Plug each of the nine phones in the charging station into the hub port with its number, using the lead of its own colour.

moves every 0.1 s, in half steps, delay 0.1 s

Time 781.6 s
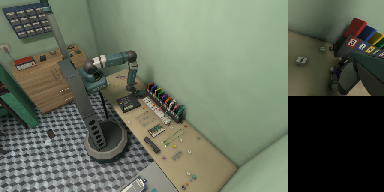C546 R495810547498598521600500510004t518529607i518564608m506532588e476671533

Rm500502502
Rm500503504
R498504498500500500500m500503506
R498504500m500503507
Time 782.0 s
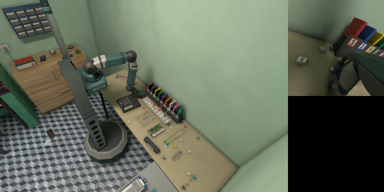C546 R495810547498598521600500510004t518529607i518565608m506533587e476671533

R498506500t500505500m500507493
R498510500m500510486
R498514502
hold
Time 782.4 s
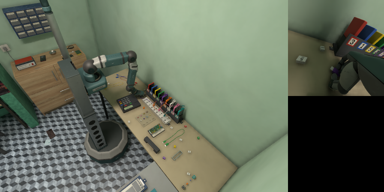C546 R495810547498598521600500510004t518532606i518565608m506539580e476672533

hold
hold
Rt501501499i501496499m500501499
Rt501508496i502490496m500500497
